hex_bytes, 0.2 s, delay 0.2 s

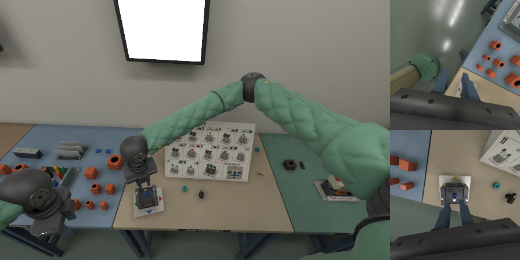R -169 648 365, 0 100 -1, 87 0 49, 22. L -341 579 189, 0 100 0, -25 0 97, 33. Base. Camera 1681, 4 69 73, 100 -5 0

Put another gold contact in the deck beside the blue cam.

A438F287F7FF7FE7ADC637FF807803800800800B2F800800800
